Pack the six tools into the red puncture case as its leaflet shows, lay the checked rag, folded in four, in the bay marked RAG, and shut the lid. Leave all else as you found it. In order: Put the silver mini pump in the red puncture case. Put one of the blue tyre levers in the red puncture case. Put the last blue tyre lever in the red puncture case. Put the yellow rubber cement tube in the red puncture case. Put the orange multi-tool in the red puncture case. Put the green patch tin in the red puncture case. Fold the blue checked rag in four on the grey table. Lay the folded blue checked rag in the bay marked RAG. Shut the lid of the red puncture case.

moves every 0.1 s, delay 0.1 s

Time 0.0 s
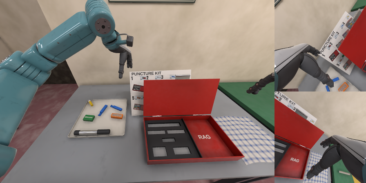C538 R597551301500600500529500596096t515488623i521606624m504606625e628539226 L483549353500600500471500404096t515512623i521394624m504394625e412532313 E517538

hold
R500497500 L500497499e503501501
R500489499e498495502 L500489499e506503502
R499480498e497490503 L500480499e510500501
R499475499501500500500e496484503 L499475499501500500500e511495500
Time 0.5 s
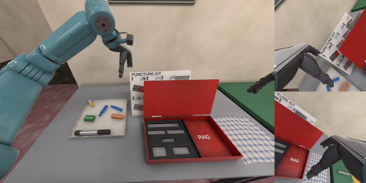C538 R597550302500600500529500596096t515488623i521606624m504606625e628540228 L484547353500600500471500404096t515512623i521394624m504394625e413535314 E517538

R500475500e496482502 L500475499e511492499
R500479500e496482501 L500479500e510491499
R501482501e497483500 L500483501e508491498
R501485501e497485500 L500485501e509493498
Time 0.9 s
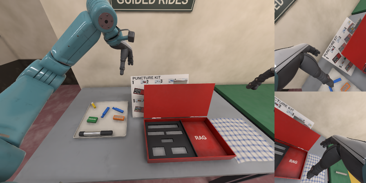C538 R598548305500600501529499596096t515488623i521606624m504606625e627542232 L485546356500600501471501404096t515512623i521394624m504394625e419540318 E517538

R500489501499500500500e497486498 L501489501499500500500e509496498
R500496501 L501496501e508502499
L500501501e505505500
hold
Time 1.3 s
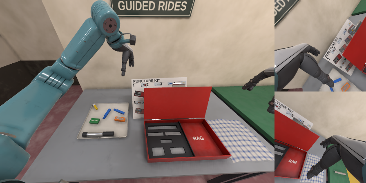C538 R599552308500600500529500596096t515488623i521606624m504606625e627543234 L485549359500600500471500404096t515512623i521394624m504394625e423545319 E517538

hold
hold
R491508501501500500500t500504501i500497501m500496500 L496508498502501500500e487502497
R482519503t500509501i500491501m500491500 L491520497504501499500e474508493
